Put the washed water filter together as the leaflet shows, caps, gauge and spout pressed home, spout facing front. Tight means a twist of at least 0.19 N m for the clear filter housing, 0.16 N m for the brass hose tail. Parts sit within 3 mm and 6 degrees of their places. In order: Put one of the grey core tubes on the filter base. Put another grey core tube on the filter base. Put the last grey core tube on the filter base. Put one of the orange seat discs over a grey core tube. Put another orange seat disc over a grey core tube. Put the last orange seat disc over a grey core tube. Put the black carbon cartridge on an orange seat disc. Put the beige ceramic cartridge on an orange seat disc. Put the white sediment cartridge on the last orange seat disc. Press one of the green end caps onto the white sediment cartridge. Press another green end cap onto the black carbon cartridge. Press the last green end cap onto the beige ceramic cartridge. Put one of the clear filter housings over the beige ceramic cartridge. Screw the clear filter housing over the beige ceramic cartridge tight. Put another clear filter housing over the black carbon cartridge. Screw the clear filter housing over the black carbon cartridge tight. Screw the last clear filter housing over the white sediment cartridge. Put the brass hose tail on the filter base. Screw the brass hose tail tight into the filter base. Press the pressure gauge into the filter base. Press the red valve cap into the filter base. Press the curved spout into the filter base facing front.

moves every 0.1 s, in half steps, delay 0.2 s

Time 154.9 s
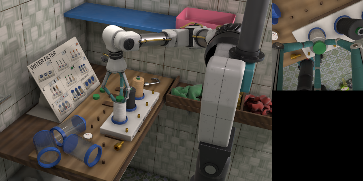C530 R490687560508600502596492528041t500476698i526516699m477513699e571623588

R446486567501534504500e475478502
R430512593501542504500e468490497
R426540608501548504500e463510491
R428556617503552505500e460520486
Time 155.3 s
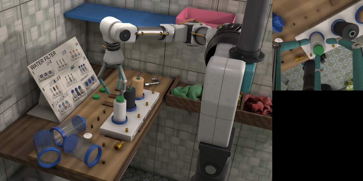C530 R483682567507600501599493514049t500469699i527516699m473516699e566620588

R434568618503552507500
R440574619503552507500
R447582618503552507500
R453586616503552507500
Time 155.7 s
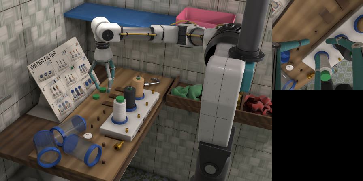C530 R471692587505600500599495484049t500469699i527515699m473516699e559624585

R459590615503552507500
R468586609503550507500
R475576589503538505500
R482558568504526503500
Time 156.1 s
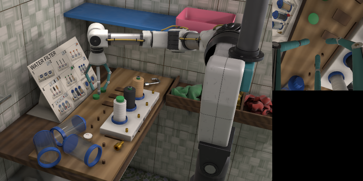C530 R462707607502600499589498455049t500469699i527515699m473516699e548628580

R490534539
R498514516
hold
hold
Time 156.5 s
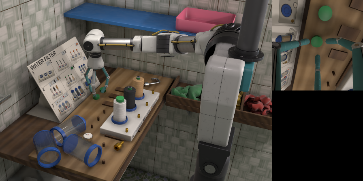C530 R459716619501600499581499442049t500469699i527515699m473516699e540630576

hold
R503508496502502502500
R503518496
R503526496
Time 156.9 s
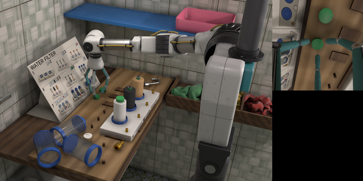C530 R459717619500600500581499442049t500469699i527515699m473516699e540630576

R501524496
hold
hold
R503498496
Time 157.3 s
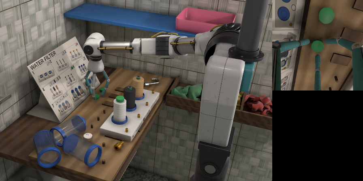C530 R459721619500600500581500441049t500469699i527515699m473516699e539632574

hold
hold
Rt500504500i496498500m503498500
hold
Rt500504500i496498500
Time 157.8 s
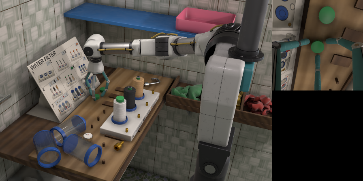C530 R459722619500600500581500441048t500470699i526515699m474515699e539632574

Rt500504500i496498500m503498500
Rt500504500i496498500m503498500
Rt500504500i496498500
Rt500504500i496497500m503498500
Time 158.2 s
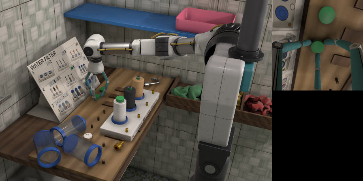C530 R459722619500600500581500441036t500476699i521512699m478513699e539632574

Rt500499500i500499500m503498501
Rm499501501
Rt500510497i487492495m511494496
Rt500521494i474486490m523487491
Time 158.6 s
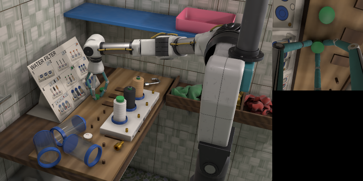C530 R459722619500600500581500441034t500476699i520511700m480512700e539632574

Rt500525492i470483487m529483488
R503484494t500518494i476485490m522487491
R505460495500496500500m523487491
R516434484500488500500
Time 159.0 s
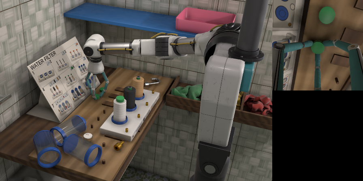C530 R459721619500600500581500441029t500480698i517511699m481511699e540632575

R535410469500476500500
R556400450500466500500e595466552
R572398436500462500500t500518494i475483489m525487490
R584406425498460500500t500521493i471481487m528485488
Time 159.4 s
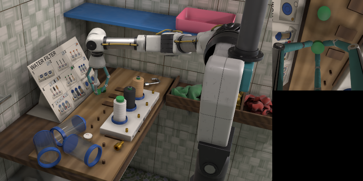C530 R463709615499600501587501450029t500480698i518511699m481511699e550628581

R590414420498458500500t500524492i468480486m531483487
R595420419498458500500t500525491i466479484m532482486
R599426417498458500500
R601434420498460498500
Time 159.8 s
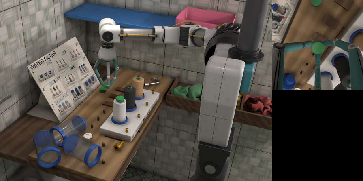C530 R477694603498600501596502473028t500480698i518511699m482511698e570621588

R602442422498460498500
R592458435498466498500
R576474452498476500500
R553490469498486498500
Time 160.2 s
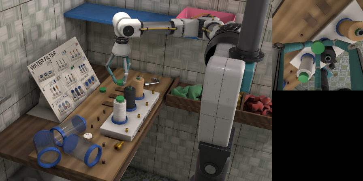C530 R494684590498600501600502495028t500480698i518511699m482511698e587612591

R531498482t500517495i474485490m523487492
R516500490t500516495i475485490m522487492
R507498495498498500500
hold
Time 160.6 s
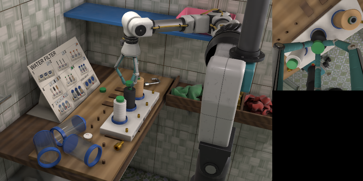C530 R501683586499600500600501502029t500480698i518511699m481511699e594609591

hold
hold
R500498498500500498500
R498498500497500492500
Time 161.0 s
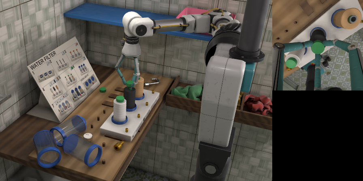C530 R502683586499600500600501502029t500480698i518511699m481511699e594608591

R496500499494500485500
R496504499
R496508499497500492500
R500510498
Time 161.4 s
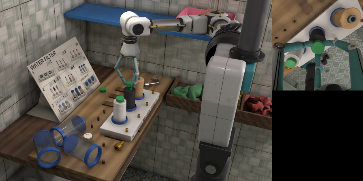C530 R501684587505600497600495502029t500480698i518511699m481511699e590611591

R503510496m523488491
R502510498
R502510498
R500510498
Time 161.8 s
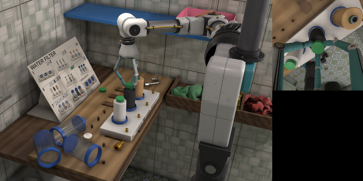C530 R501686587507600497600493502029t500480698i518511699m482512699e589612591

R501510496
hold
hold
hold
